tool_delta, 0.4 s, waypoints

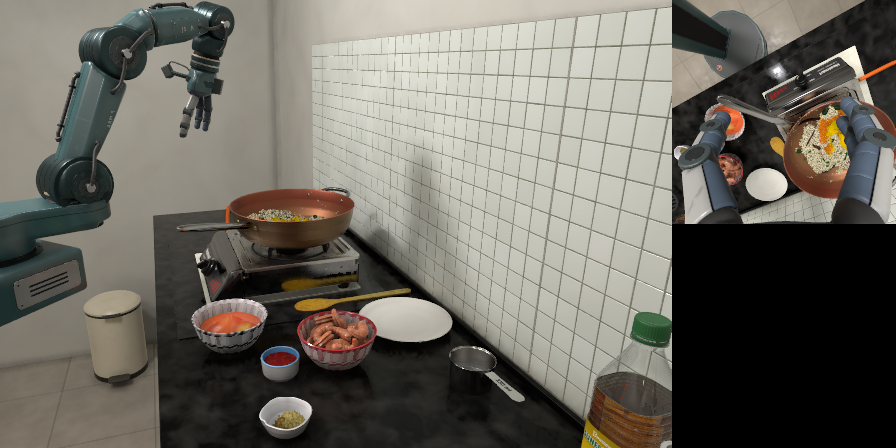R -312 136 1121, -27 96 3, 8 -1 100, 97, tips 0 -56 123, 10 55 123, -10 55 123. Camera 536, 0 30 95, 100 0 0

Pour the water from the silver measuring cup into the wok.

R413485505481514554501t500499500i500500500m500500500
